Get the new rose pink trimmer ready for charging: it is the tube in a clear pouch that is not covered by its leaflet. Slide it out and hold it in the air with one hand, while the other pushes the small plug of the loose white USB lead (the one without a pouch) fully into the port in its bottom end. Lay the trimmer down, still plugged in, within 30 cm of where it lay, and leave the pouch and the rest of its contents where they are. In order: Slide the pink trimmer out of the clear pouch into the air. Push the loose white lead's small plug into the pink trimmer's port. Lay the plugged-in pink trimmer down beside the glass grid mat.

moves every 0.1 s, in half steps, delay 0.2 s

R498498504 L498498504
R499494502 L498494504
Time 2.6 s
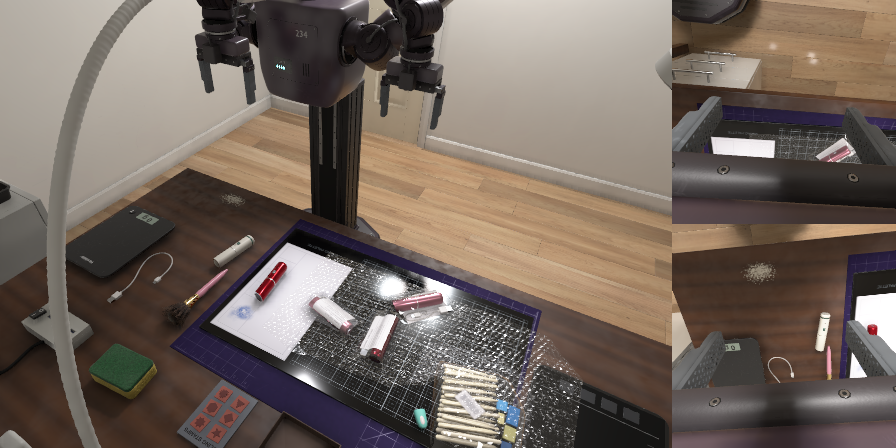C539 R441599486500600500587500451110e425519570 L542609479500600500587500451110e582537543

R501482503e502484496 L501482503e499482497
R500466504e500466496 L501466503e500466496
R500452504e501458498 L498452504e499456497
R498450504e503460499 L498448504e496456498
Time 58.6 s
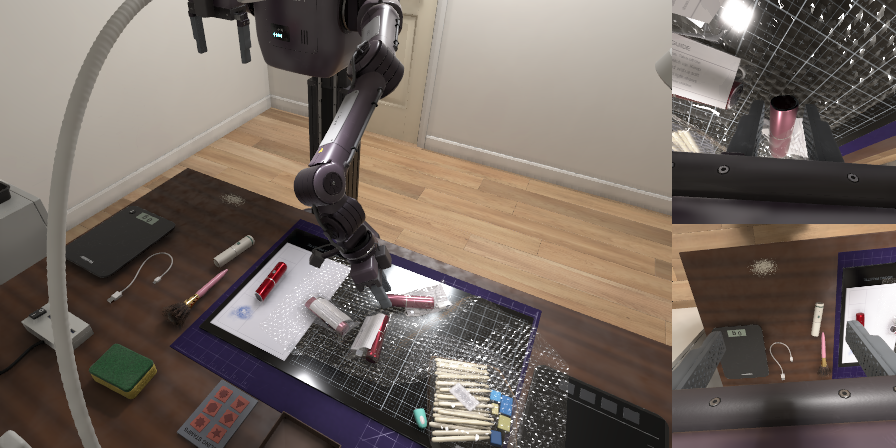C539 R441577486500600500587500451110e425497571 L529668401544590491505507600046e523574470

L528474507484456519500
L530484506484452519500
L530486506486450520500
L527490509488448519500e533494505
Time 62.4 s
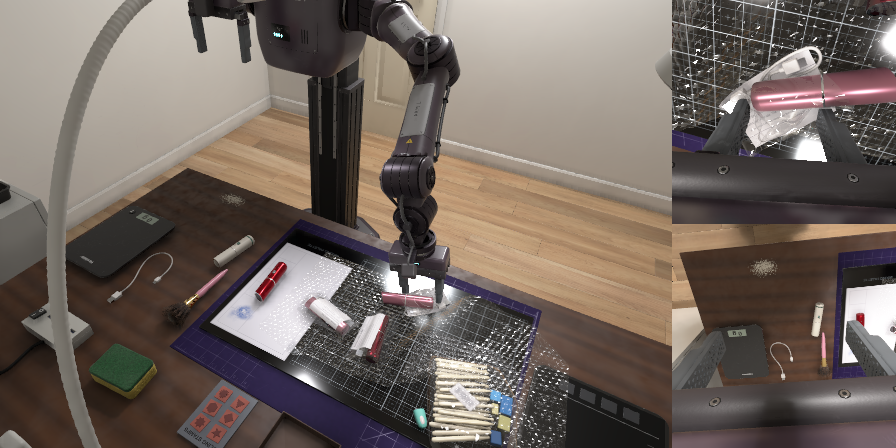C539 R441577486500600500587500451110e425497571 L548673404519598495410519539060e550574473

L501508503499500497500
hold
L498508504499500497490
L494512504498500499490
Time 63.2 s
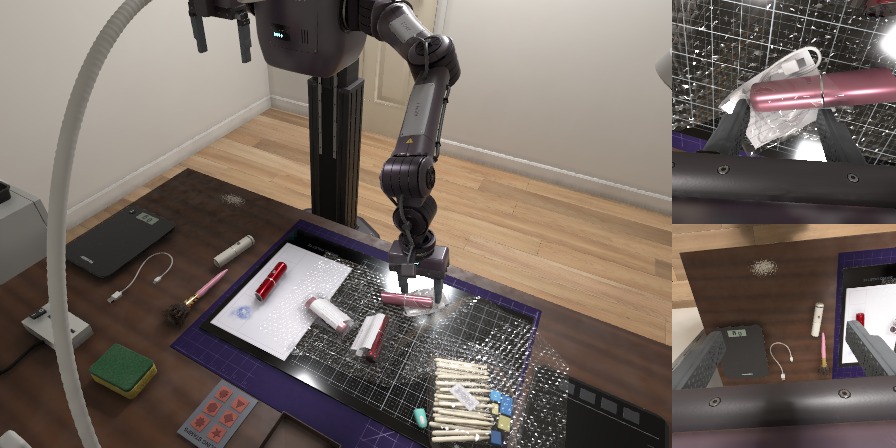C539 R441577486500600500587500451110e425497570 L547674404518598495410519539051e550575473

hold
hold
hold
hold
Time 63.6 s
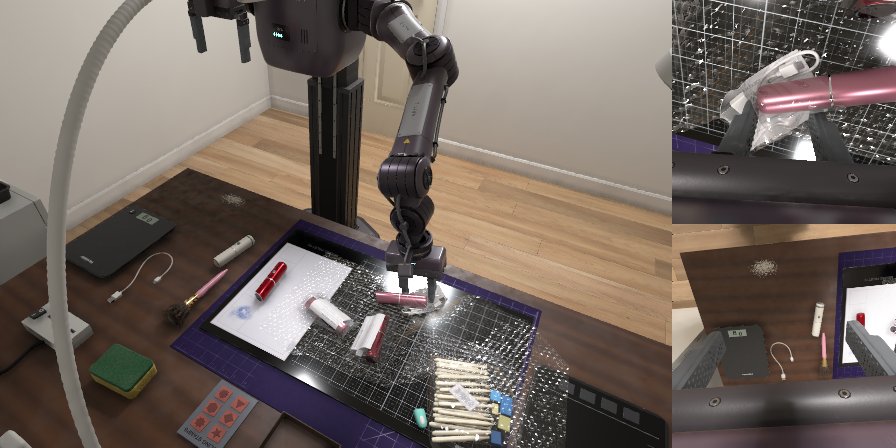C539 R441577486500600500587500451110e425497570 L546674404518598494410519539045e550575473

L504514502500500496503
hold
L504514502499500497500
L501514503
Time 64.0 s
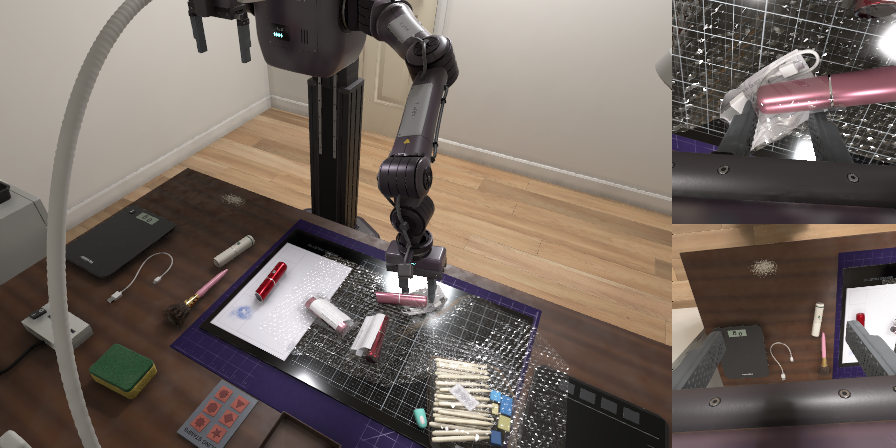C539 R441577486500600500587500451110e425497570 L546674404518598495410519539045e549575473

hold
hold
hold
hold
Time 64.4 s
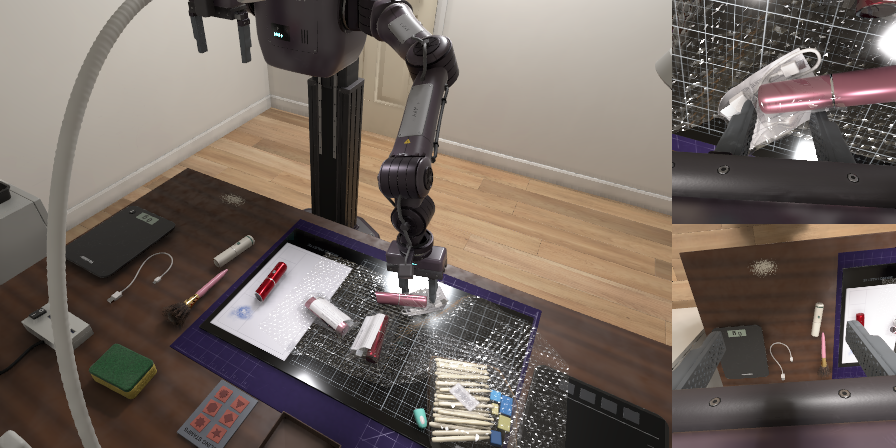C539 R441577486500600500587500451110e425497570 L547674404518598495410518539047e550575473

hold
L503508504497500492509
L504502504495500484500
L504498504492500480500
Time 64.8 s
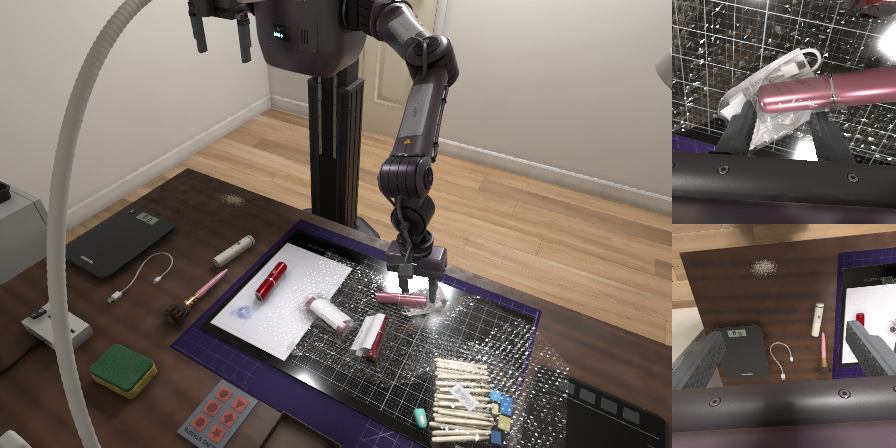C539 R441577486500600500587500451110e425497570 L547674404518598494410519539047e550575473

L504498504490500479500
L504500504494500486500
hold
L500506504500500496500
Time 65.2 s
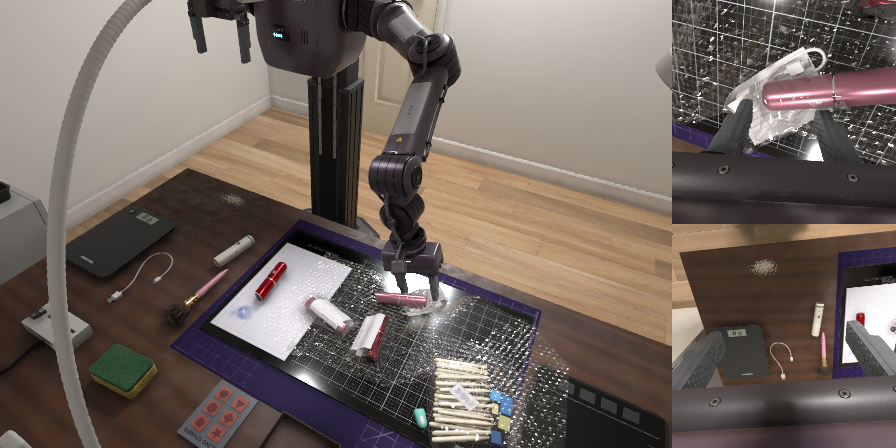C539 R441577486500600500587500451110e425497570 L547672404530595489413532538055e550573473

hold
hold
hold
L494510508501500498479
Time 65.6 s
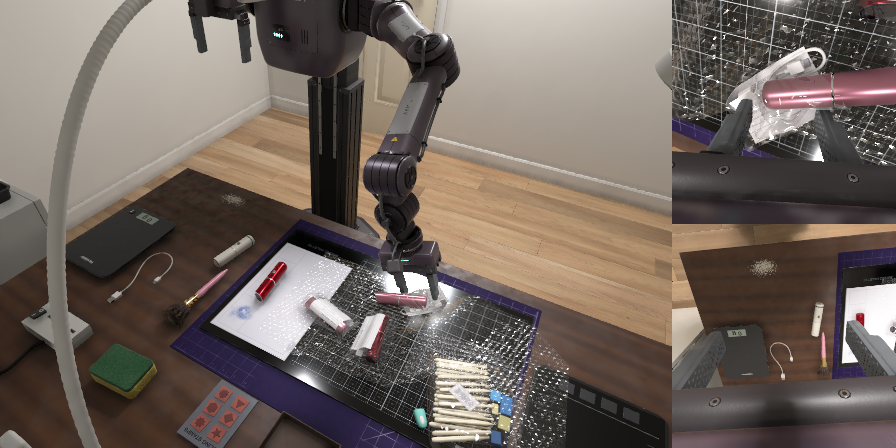C539 R441577486500600500587500451110e425497571 L547672404531594489413533537056e550573473

L487514513
L487514512
hold
hold
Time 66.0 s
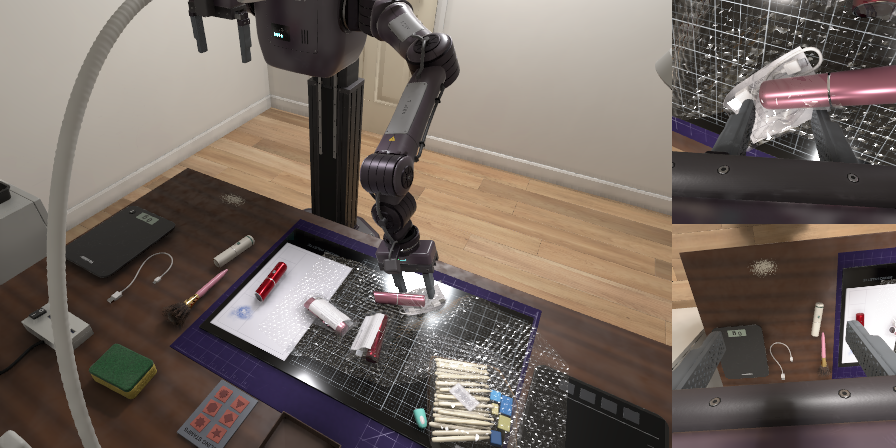C539 R441577486500600500587500451110e425497571 L545673405531594489413533537037e549574473

hold
L504508504
hold
hold
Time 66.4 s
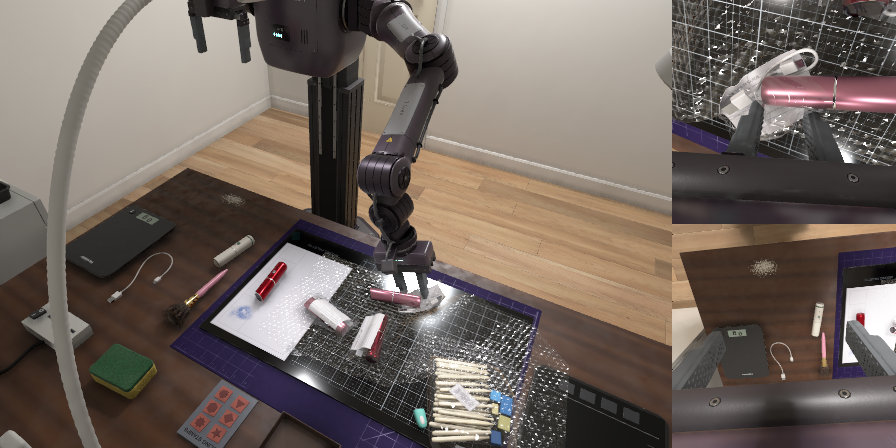C539 R441577486500600500587500451110e425497570 L544673405531594489413533537035e549574473

hold
hold
hold
hold
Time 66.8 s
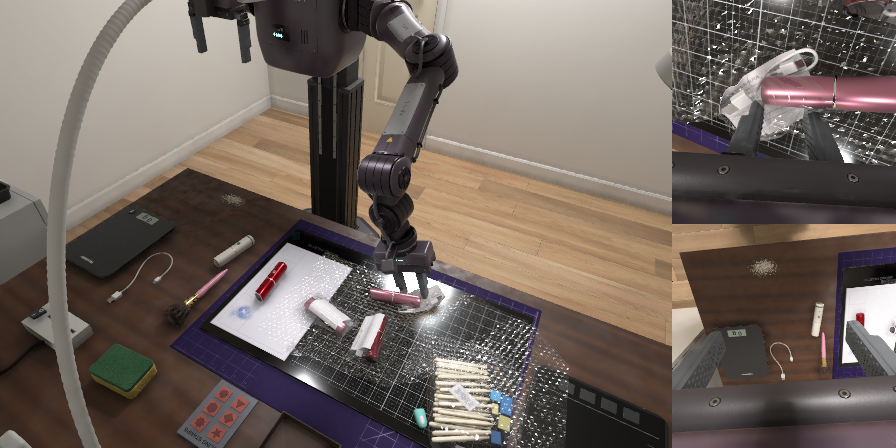C539 R441577486500600500587500451110e425497570 L544673405531594489413533537035e549574473

hold
hold
hold
L511506501502500501523
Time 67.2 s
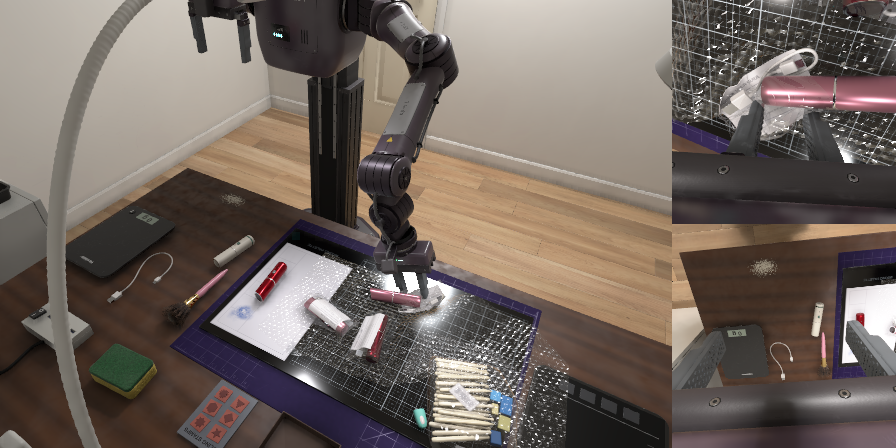C539 R441577486500600500587500451110e425497570 L544673405531594489413533537035e549574473

L517504497503500504500
L517504497504500506500
L513504500504500506500
L508502502
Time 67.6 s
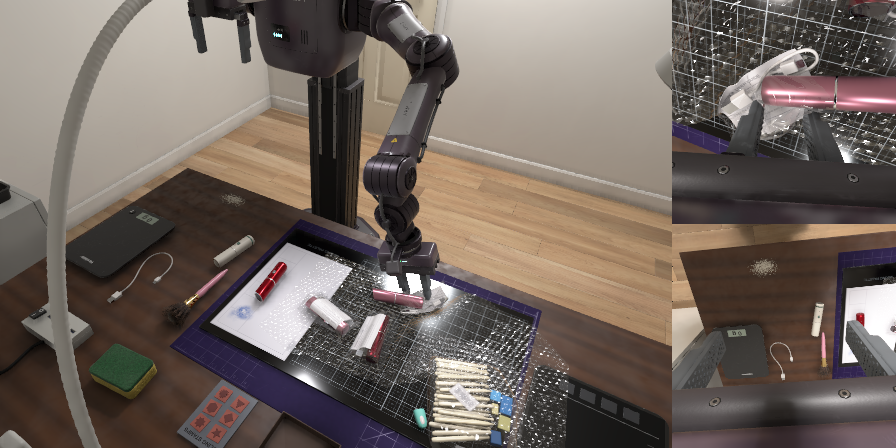C539 R441577486500600500587500451110e425497570 L546673404528595491412530538035e550574473

hold
hold
hold
L500508504
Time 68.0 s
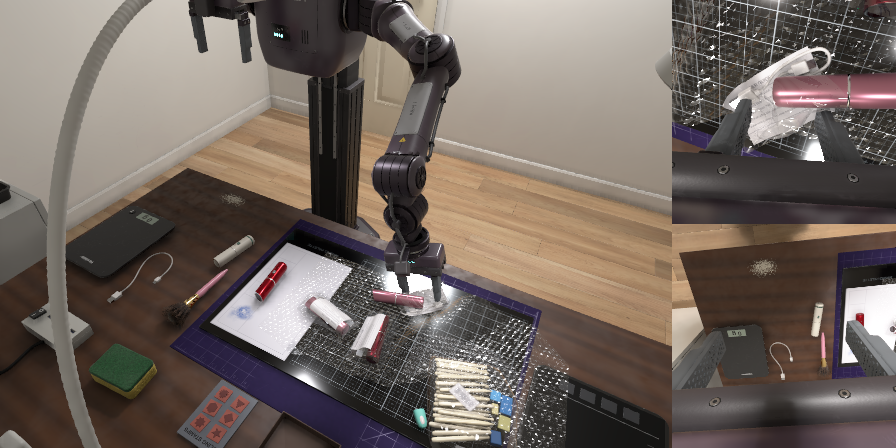C539 R441577486500600500587500451110e425497571 L548673404526596492411527538057e550574473

L500508504500502500500
hold
hold
L497506505501500498500
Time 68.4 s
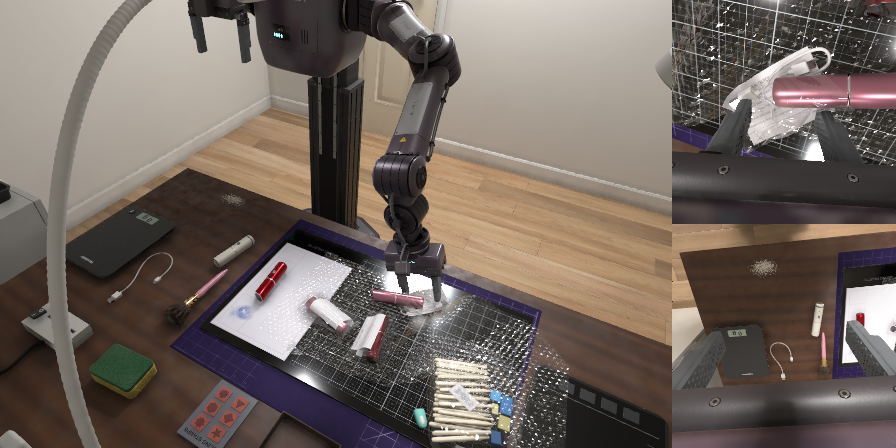C539 R441577486500600500587500451110e425497571 L548673404525596491412527538057e551574473

hold
hold
hold
hold
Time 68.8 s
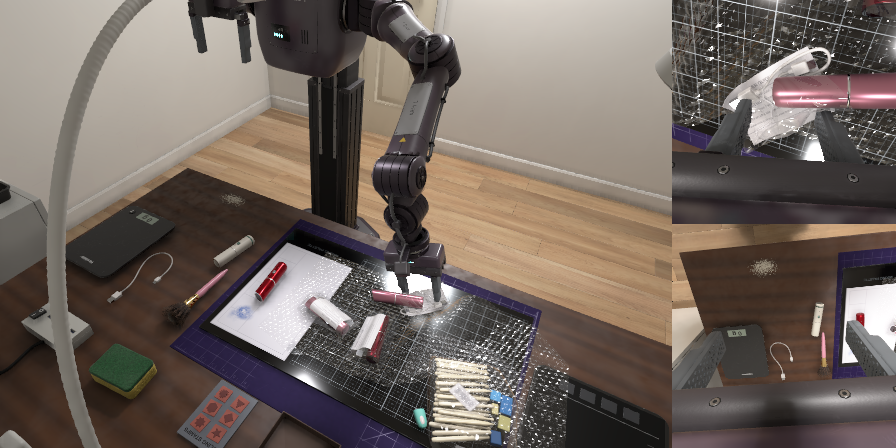C539 R441577486500600500587500451110e425497571 L548673404525596492412527538057e550574473

hold
hold
L500500504
L500494504
L500482504
